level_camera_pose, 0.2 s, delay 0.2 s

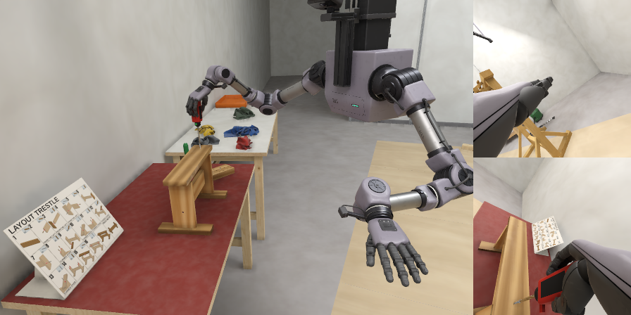R -205 346 1595, -16 99 5, -71 -8 -70, 31, tips -7 19 121, 22 61 123, 5 70 124, -13 77 122, -32 65 110. L 302 532 604, -5 88 -47, 10 47 88, 29, tips 55 -104 74, 30 -143 97, 5 -153 102, -20 -145 97, -44 -122 85. Base. Camera 801, -2 34 94, 100 6 0
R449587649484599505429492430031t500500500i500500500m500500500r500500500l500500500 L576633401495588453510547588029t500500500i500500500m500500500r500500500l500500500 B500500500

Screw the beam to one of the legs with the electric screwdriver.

R449587649484599505429492430016t519548484i498478489m501485494r503492498l507502500 L575633401495588453510547588029l500501500
